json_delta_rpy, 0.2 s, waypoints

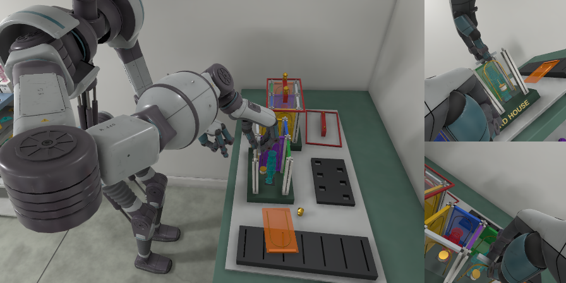R 590 -162 1046, 3 0 -100, 100 5 3, 2, tips 21 47 154, 33 69 154, 9 69 154. L 468 -86 928, 46 -17 -87, -84 24 -49, 0, tips 30 -55 100, 26 -61 154, 8 -54 93. Base. Camera 600 -828 1635, -17 74 -65, 98 16 -7

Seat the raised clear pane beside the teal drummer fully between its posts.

{"right": {"position": {"x": 1.3, "y": 0.5, "z": 1.4}, "rotation": {"roll": -0.1, "pitch": -0.1, "yaw": 0.0}, "grip": 0.00, "thumb": {"thumb_x": 3.5, "thumb_y": 29.2, "thumb_z": -12.0}, "index": {"index_x": -1.6, "index_y": -11.3, "index_z": -4.3}, "middle": {"middle_x": -1.0, "middle_y": -12.1, "middle_z": -6.1}}, "left": {"position": {"x": 21.8, "y": -17.1, "z": -0.8}, "rotation": {"roll": -0.8, "pitch": -7.0, "yaw": -2.5}, "thumb": {"thumb_x": 0.0, "thumb_y": -0.3, "thumb_z": -0.3}, "index": {"index_x": 0.1, "index_y": 0.6, "index_z": -0.6}, "middle": {"middle_x": -0.4, "middle_y": -0.5, "middle_z": 0.3}}, "base": {"forward": 0.0, "left": 0.1, "turn_left": 0.0}}
